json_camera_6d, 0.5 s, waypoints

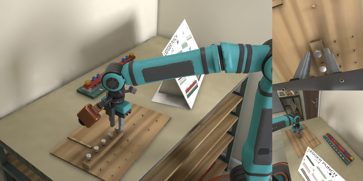R -76 139 1264, 0 84 55, 82 32 -48, 32. Base. Camera 878, 0 -83 -55
{"arm": {"position": [-0.076, 0.139, 1.264], "rotation": [0.576, -0.450, 0.683, 0.818, 0.316, -0.481], "gripper": 0.032}, "base": [0.000, 0.000, 0.000]}

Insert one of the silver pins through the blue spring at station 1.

{"arm": {"position": [-0.076, 0.146, 1.268], "rotation": [0.575, -0.450, 0.683, 0.818, 0.317, -0.480], "gripper": 0.000}, "base": [0.000, 0.000, 0.000]}
